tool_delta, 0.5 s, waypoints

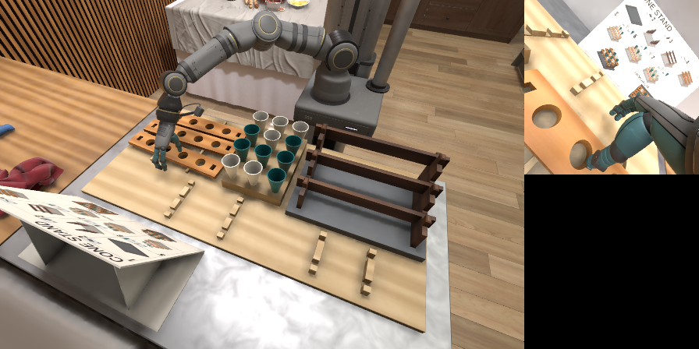R -270 579 549, 0 100 0, -39 0 -92, 70, tips 13 -2 104, 18 81 105, 4 81 105. Base. Camera 636, 1 77 64, 100 -1 0

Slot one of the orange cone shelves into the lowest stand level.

R477462492499500500499t500500500i500501500m500500500 B500500500
